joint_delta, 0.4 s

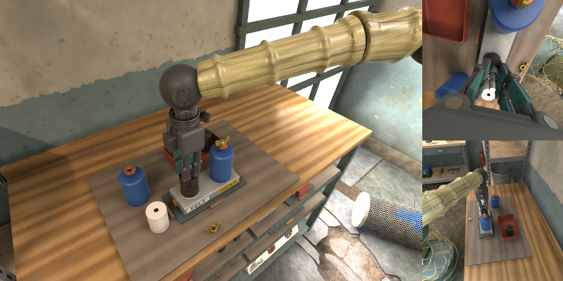R joints 124 12 71 98 -56 -76 -29, 643 180 147, -1 0 -100, -97 -26 1, 20. Torso joints 470. Camera 247 272 593, 71 -27 -65, -35 -94 1

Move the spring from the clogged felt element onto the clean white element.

R523503521475527461484496
